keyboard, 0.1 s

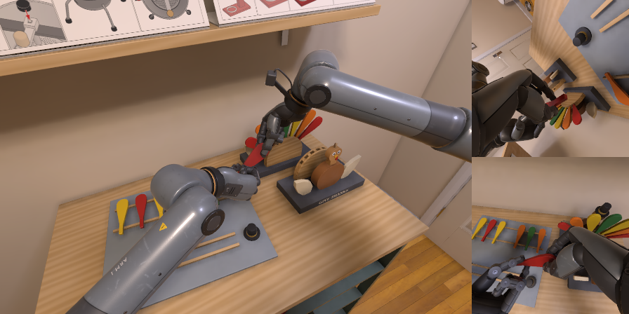R 50 362 455, -37 81 -45, -18 42 89, 3, tips 17 35 123, 24 55 125, 6 55 124, -13 41 62. L -4 394 415, 15 26 95, -86 -44 25, 2, tips 17 -33 123, 24 -58 125, 6 -45 63, -14 -43 57. Camera 592, -3 64 77, 100 5 0

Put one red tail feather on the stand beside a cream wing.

R> x3 ring 0 0 -2
